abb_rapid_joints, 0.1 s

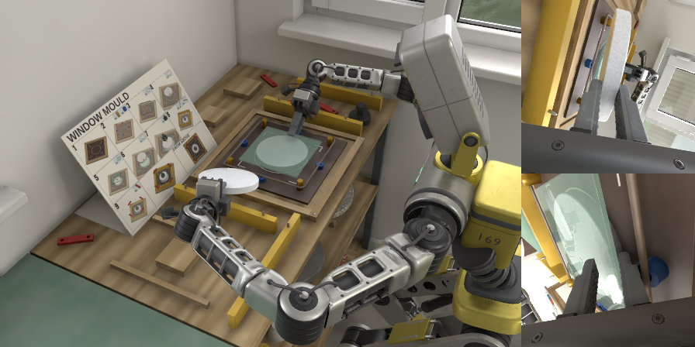R joints 74 51 -68 74 -53 78 18, 520 -195 826, -1 79 -61, 0 -61 -79, 23. L joints 96 65 -93 85 -26 59 19, 520 213 927, 24 -89 -38, 10 -37 93, 16. Torso joints 218. Base. Camera -17 1005 1773, 37 -67 -64, -89 -46 -2
T_ROB_R: MoveAbsJ [74.4,51.0,-68.1,74.1,-52.6,78.3,17.7], vmax, fine, tool0;
T_ROB_R: g_MoveTo 23.4;
T_ROB_L: MoveAbsJ [96.5,64.7,-92.5,85.5,-26.3,58.9,18.9], vmax, fine, tool0;
T_ROB_L: g_MoveTo 16.2;
Set_torso [218.2];
Set_base [0.0,0.0,0.0];

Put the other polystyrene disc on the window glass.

T_ROB_R: MoveAbsJ [73.5,51.0,-67.6,74.0,-51.6,77.7,16.9], vmax, fine, tool0;
T_ROB_R: g_MoveTo 23.5;
T_ROB_L: MoveAbsJ [95.1,56.5,-90.8,81.5,-24.8,62.9,16.8], vmax, fine, tool0;
T_ROB_L: g_MoveTo 13.3;
